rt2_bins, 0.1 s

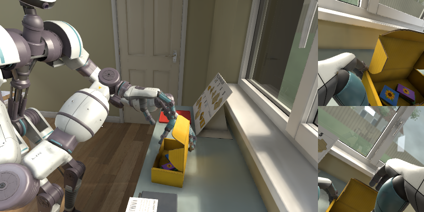R 689 -17 1011, 50 -1 -87, 87 0 50, 71, tips 21 12 153, 30 104 154, 6 104 154. L 746 59 842, -2 -71 -70, -100 4 -1, 119, tips 22 16 151, 31 -131 153, 6 -122 156. Base. Camera 858 -682 1346, -24 89 -39, 96 27 1

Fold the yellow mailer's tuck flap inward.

0 128 128 128 128 128 128 101 128 128 128 128 128 128 128 128 128 128 128 128 128 128 128 0 127 129 128 128 127 127 128 127 128 128 128 128
